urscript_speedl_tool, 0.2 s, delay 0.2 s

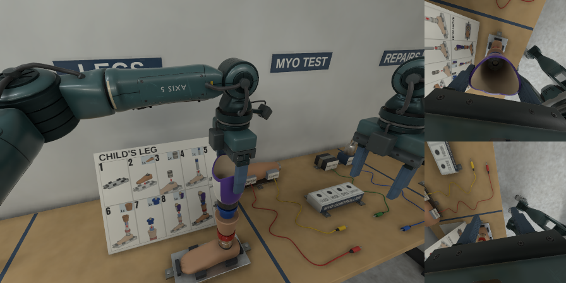R 334 266 323, 0 100 -1, 38 -1 -93, 64. L 38 273 357, -2 100 1, 34 2 -94, 83. Base. Camera 573, 0 47 88, 100 0 0

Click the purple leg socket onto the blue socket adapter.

speedl(in_tool([0.000, 0.000, 0.000, 0.00, 0.00, 0.00]), a=5) # right
rq_move(106) # right
speedl(in_tool([0.002, 0.000, 0.006, 0.00, 0.00, 0.00]), a=5) # left
rq_move(85) # left
set_base([0.000, 0.000, 0.00])
